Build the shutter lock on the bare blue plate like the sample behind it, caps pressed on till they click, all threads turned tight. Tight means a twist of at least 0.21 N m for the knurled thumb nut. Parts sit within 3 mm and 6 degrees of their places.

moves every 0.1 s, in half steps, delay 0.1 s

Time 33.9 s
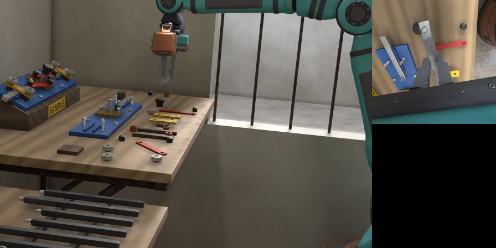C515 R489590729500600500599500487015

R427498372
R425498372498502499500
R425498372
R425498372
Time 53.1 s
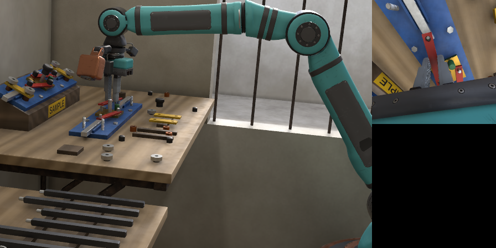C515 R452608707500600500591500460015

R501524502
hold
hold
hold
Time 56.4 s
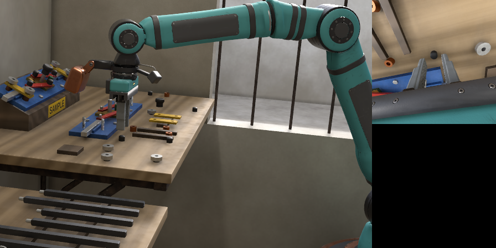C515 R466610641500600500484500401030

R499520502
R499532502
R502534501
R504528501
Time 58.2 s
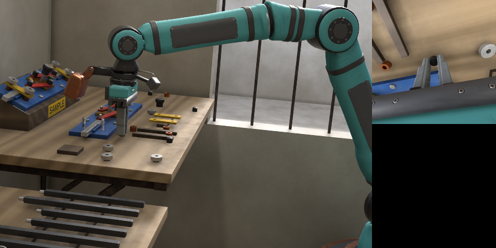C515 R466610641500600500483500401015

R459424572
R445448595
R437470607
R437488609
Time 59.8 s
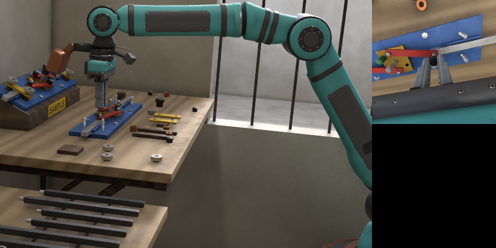C515 R448605670500600500483500401015

R501528502
R502518501
hold
hold
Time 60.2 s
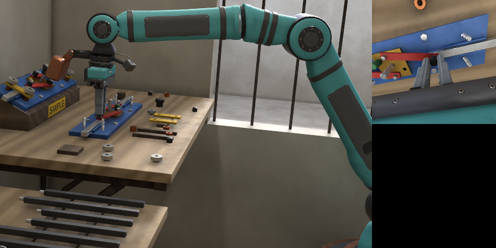C515 R448609670500600500483500401015

hold
hold
R504498501500498500510
R503498503500498500508
hold
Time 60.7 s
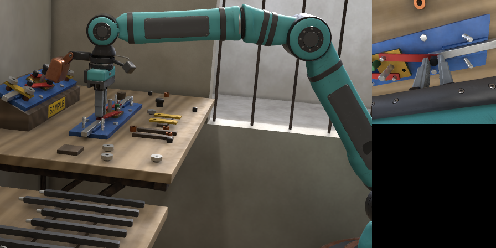C515 R448610670500600500484500401025

hold
R502488501
R502472501
R502464499
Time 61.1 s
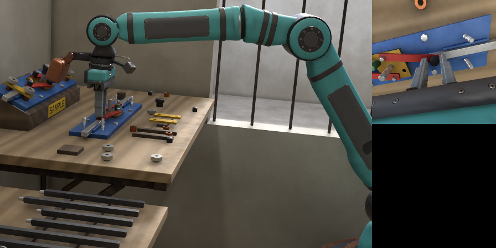C515 R448609670500600500484500401023

hold
hold
hold
R501496502
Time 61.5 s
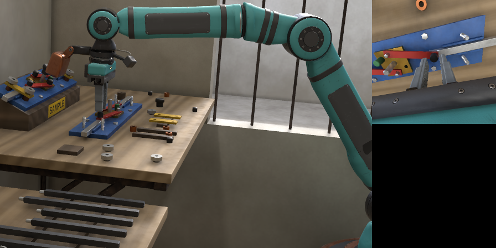C515 R448605670500600500484500401023

R501496502499500502477
hold
hold
R504496501
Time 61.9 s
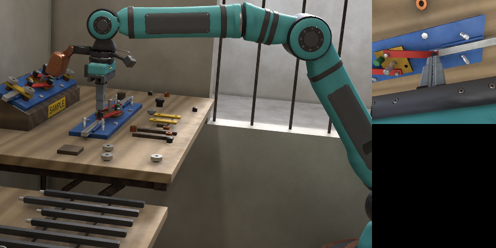C515 R448605670500600500484500401000

R504502501
R504510501
R502520501
R500528500
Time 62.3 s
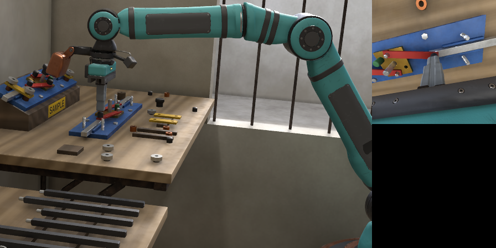C515 R448607670500600500484500401000

R499532502
R499540502
R498546501
hold
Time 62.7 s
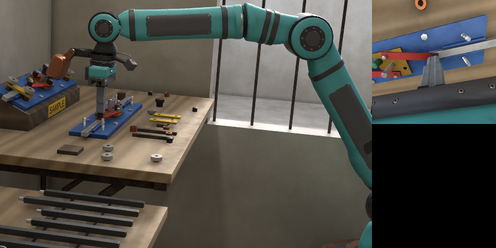C515 R449607670498600500484500401000

R499534502
R501512502
R502502501
hold
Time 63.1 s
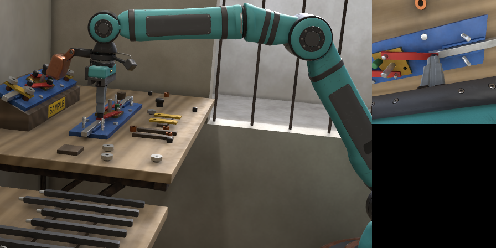C515 R448607670500600500484500401000

R502500501
hold
hold
R504482501
R507464506
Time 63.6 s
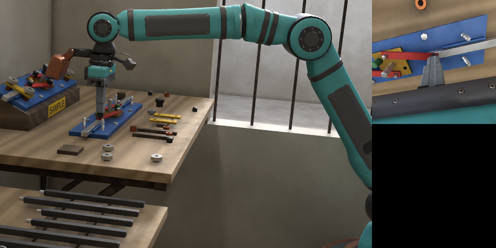C515 R448607670500600500484500401000

R523448523
R545446546
R570462571
R588478588500500500530
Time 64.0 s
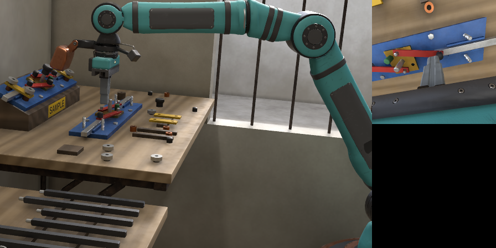C515 R453600675500600500484500401000

R598490597
R603496601
R603498601
R602498603
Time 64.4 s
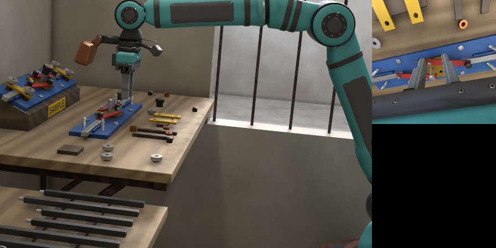C515 R469599691500600500484500401030

R602496603
R602496603
R602496603
R602498603
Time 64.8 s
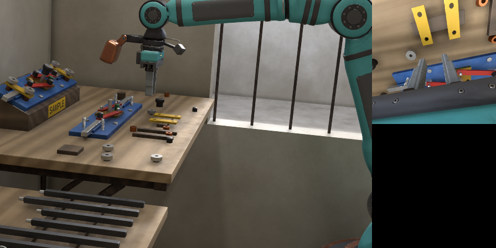C515 R485599707499600500484499401030

R602498603
R602498603
R602498603
R601502600
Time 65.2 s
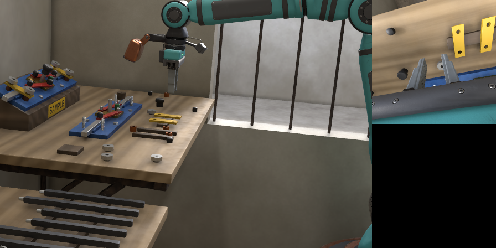C515 R501599724499600499484499401030

R594518594
R583538583
R559552558
R537556533
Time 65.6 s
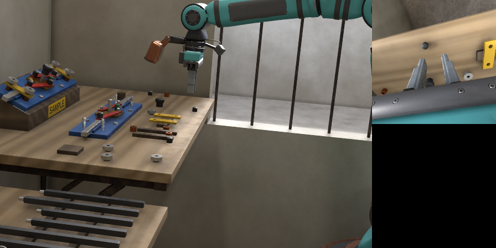C515 R514604738499600499484499401030

R515540512
R507522504
hold
hold
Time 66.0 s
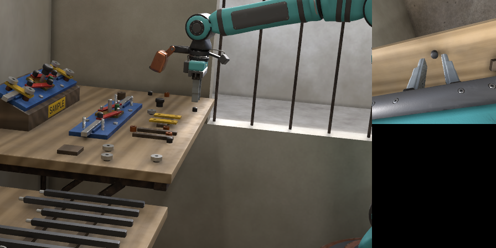C515 R516610740500600500484500401030

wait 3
R501496498
hold
R501498496
R501498498
hold
hold
R501510498
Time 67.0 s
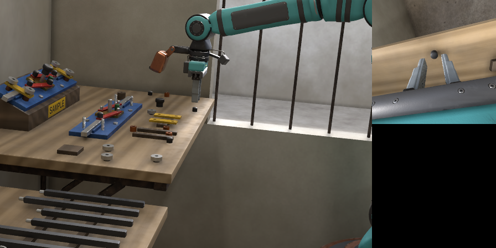C515 R516610739500600500484500401030

R501522498500502500500
R501532498
R501534498
R501528498
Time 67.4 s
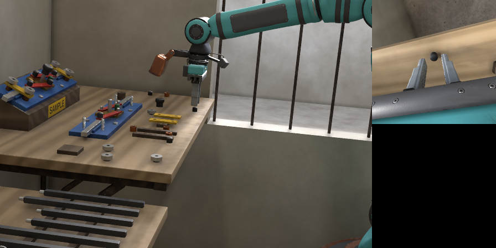C515 R516614739500600500483500401030

R501520498
R502510499
R502504499
hold
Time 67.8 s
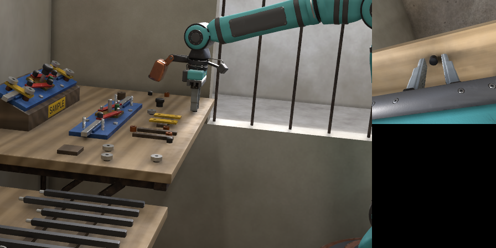C515 R516617739500600500483500401030

hold
R500498500500500500470
hold
hold
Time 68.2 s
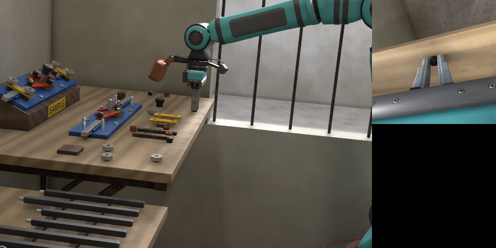C515 R515617739500600500483500401015

hold
R502488499
R502470499
R497442497
R485416494
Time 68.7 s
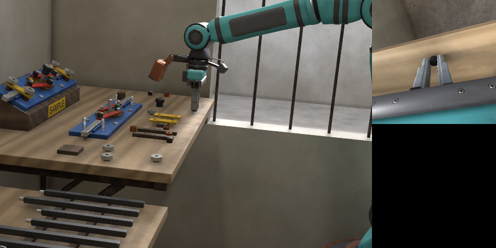C515 R515615739500600500483500401015

R457408482
R425416471
R393440458
R375464451
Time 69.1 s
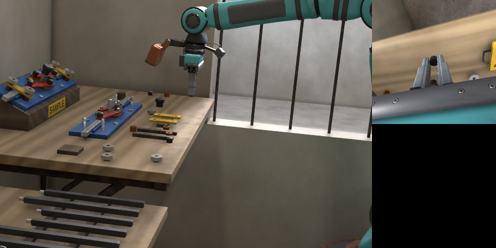C515 R508601736500600500483500401015

R365484448
R362494445
R362498445
R361498447
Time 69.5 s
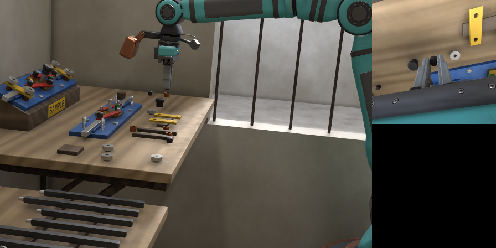C515 R487598728500600500483500401015

R365498448
R367498449
R386508456
R416522466
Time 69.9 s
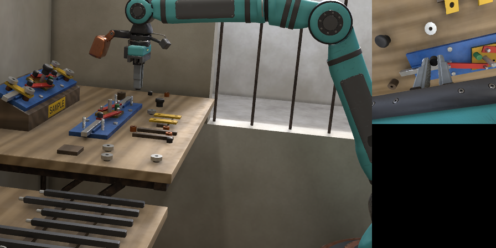C515 R465598720500600500483500401015

R451526480
R479518492
hold
R500502500
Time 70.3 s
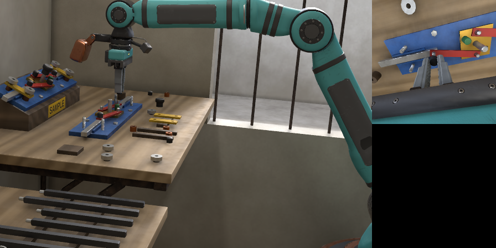C515 R456602717500600500483500401015

hold
hold
hold
hold
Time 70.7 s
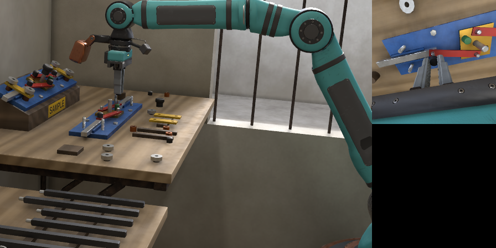C515 R456602717500600500483500401015

hold
R504496501
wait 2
R503502503
R503510505
R503520505
R503528503
R502530501
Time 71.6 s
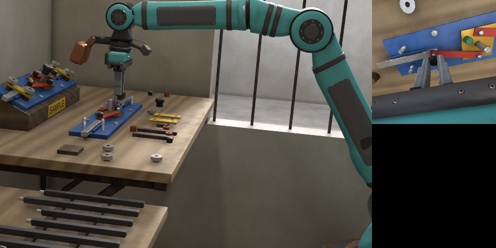C515 R456605717500600500483500401015

R502528501
R502518501
hold
hold
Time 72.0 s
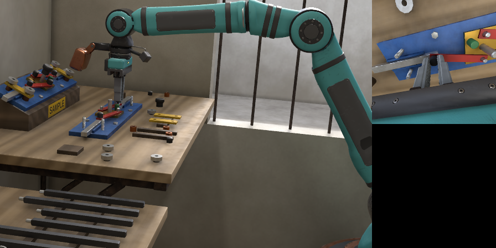C515 R456609717500600500483500401015

hold
R502498501500498500510
R502498501500498500508
hold
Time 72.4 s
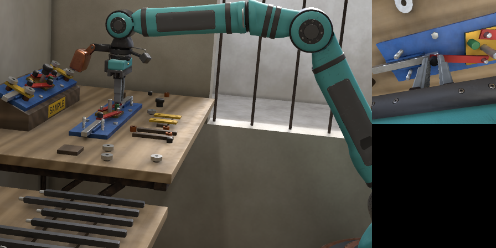C515 R456609717500600500484500401023

hold
R502494501
R502480501
R502468499
R502468499
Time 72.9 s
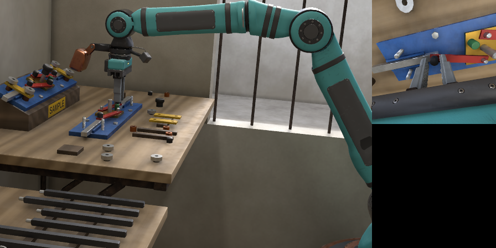C515 R456607717500600500484500401023

R502478499
hold
hold
hold
R502498501500500500477
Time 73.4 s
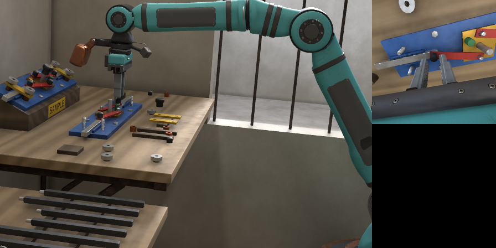C515 R456605717500600500484500401023

hold
hold
hold
R502502501
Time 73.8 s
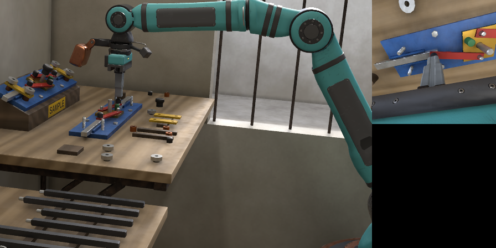C515 R456605717500600500484500401000

R502510501
R502520501
R502528501
R500532500
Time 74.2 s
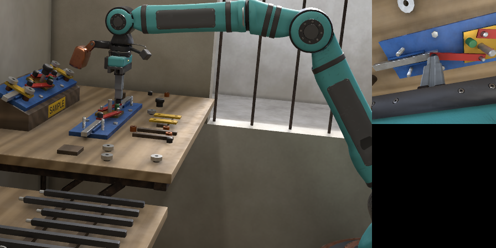C515 R456607717500600500484500401000

R499540502
R498544501
R498546501
R500534500
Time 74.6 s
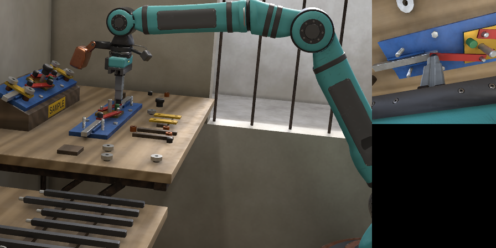C515 R456607717499600500484500401000

R502512501
R502502501
R502500501
hold
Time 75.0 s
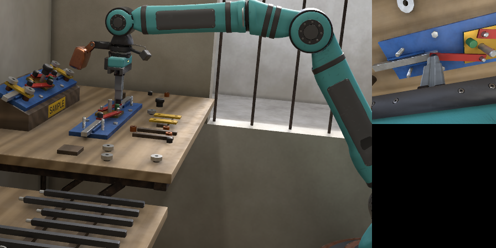C515 R456607717501600500484500401000

hold
hold
R504482501
R505462495499502502500
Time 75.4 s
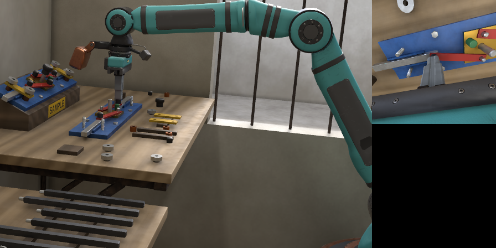C515 R456607717500600500484500401000

R517448476499510502500
R533446449500520500500
R550462416500540500500
R560478394500558500530
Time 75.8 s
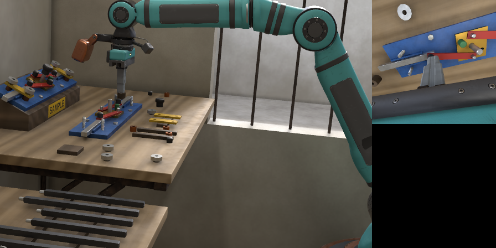C515 R460600711500600500475500403000

R567492384500572500500
R571496378500578500500
R571498378500580500500
R571498378500580500500
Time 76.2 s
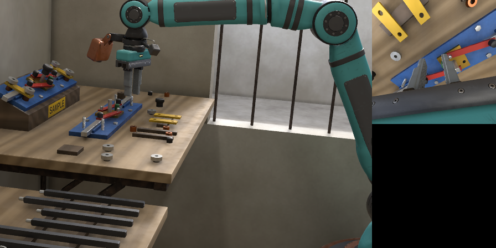C515 R470599692500600500439500421030

R571496377500580500500
R571498378500580500500
R571498378498580499500
R571496378498580499500
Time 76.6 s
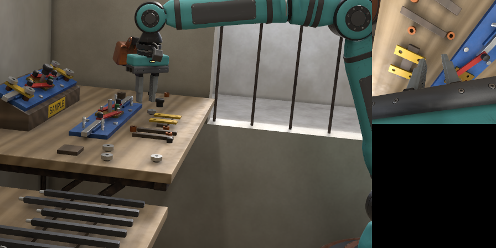C515 R481599673499600501411500455030

R571498378498580499500
R570502380498578499500
R566520388498572499500
R558538402498562499500
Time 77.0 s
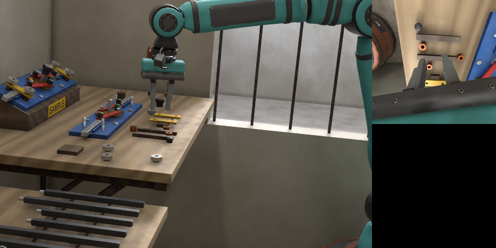C515 R492600653499600500400499497030

R540554430499542498500
R523554461501524498500
R510540486
hold
